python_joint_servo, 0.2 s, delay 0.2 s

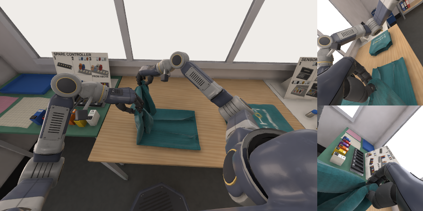R joints 41 68 -62 80 87 -61 -29, 601 -103 1053, 18 27 -95, 53 78 33, 1, tips 15 44 122, 20 60 126, 3 59 125, -13 55 122, -27 55 109. L joints 19 55 -42 98 85 -90 -33, 413 -30 1076, -2 -28 -96, 7 96 -28, 0, tips 14 -44 122, 16 -59 125, 4 -58 125, -13 -51 121, -28 -53 109. Torso joints 596. Base. Camera 108 -26 1454, 62 -21 -76, -32 -95 0
right.servo_j([0.708, 1.187, -1.084, 1.397, 1.523, -1.064, -0.514])
right.gripper.move(0.001)
right.move_thumb(0.015, 0.044, 0.122)
right.move_index(0.020, 0.060, 0.126)
right.move_middle(0.003, 0.059, 0.125)
right.move_ring(-0.013, 0.055, 0.122)
right.move_little(-0.027, 0.055, 0.109)
left.servo_j([0.331, 0.956, -0.740, 1.708, 1.482, -1.576, -0.584])
left.gripper.move(0.000)
left.move_thumb(0.014, -0.044, 0.122)
left.move_index(0.016, -0.059, 0.125)
left.move_middle(0.004, -0.058, 0.125)
left.move_ring(-0.013, -0.051, 0.121)
left.move_little(-0.028, -0.053, 0.109)
torso.move(0.596)
base.move(0.000, 0.000, 0.000)

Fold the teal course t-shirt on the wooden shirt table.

right.servo_j([0.816, 1.082, -1.091, 1.435, 1.536, -1.077, -0.631])
right.gripper.move(0.000)
right.move_thumb(0.020, 0.073, 0.105)
right.move_index(0.020, 0.038, 0.116)
right.move_middle(0.004, 0.049, 0.121)
right.move_ring(-0.013, 0.054, 0.122)
left.servo_j([0.256, 0.935, -0.844, 1.713, 1.370, -1.513, -0.533])
left.move_thumb(0.020, -0.075, 0.104)
left.move_index(0.020, -0.036, 0.115)
left.move_middle(0.005, -0.047, 0.120)
left.move_ring(-0.013, -0.052, 0.122)
left.move_little(-0.027, -0.053, 0.109)
